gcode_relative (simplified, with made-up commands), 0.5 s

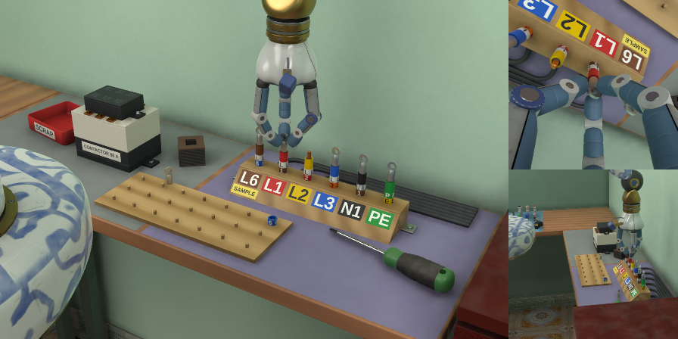R 578 -26 811, 0 0 -100, -11 99 0, 10, tips 0 -14 147, 11 6 147, -10 6 147. Base. Camera -151 -544 1243, 69 54 -48, 62 -78 1

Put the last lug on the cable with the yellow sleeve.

G91 G1 X-16.6 Y24.1 Z45.1 A0.0 B-0.2 C11.8 S19.5
M100 (thumb) 0.0 -2.4 0.4
M100 (index) 3.3 2.0 0.0
M100 (middle) -4.2 2.2 0.0
